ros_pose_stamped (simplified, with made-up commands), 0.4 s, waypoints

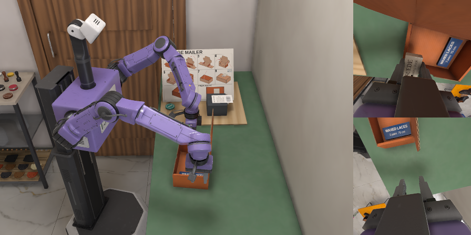R 614 -271 1007, -3 16 -99, 99 13 -1, 37. L 506 57 926, -1 1 -100, 17 -99 -1, 39. Base. Camera 804 -1181 2000, -23 77 -60, 96 26 -3
right_pose: {position: {x: 0.6139, y: -0.2715, z: 1.0074}, orientation: {x: -0.657, y: -0.749, z: -0.051, w: 0.063}}
right_gripper: {position: 0.0368}
left_pose: {position: {x: 0.5064, y: 0.0567, z: 0.9259}, orientation: {x: -0.997, y: -0.083, z: 0.004, w: 0.005}}
left_gripper: {position: 0.0391}
base: {forward: 0.0000, left: 0.0000, turn_left: 0.000}

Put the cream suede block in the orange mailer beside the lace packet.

right_pose: {position: {x: 0.6136, y: -0.2716, z: 1.0073}, orientation: {x: -0.657, y: -0.749, z: -0.051, w: 0.063}}
left_pose: {position: {x: 0.5370, y: -0.0250, z: 0.9113}, orientation: {x: -0.998, y: -0.067, z: 0.000, w: 0.000}}
left_gripper: {position: 0.0342}
base: {forward: 0.0001, left: 0.0000, turn_left: 0.000}
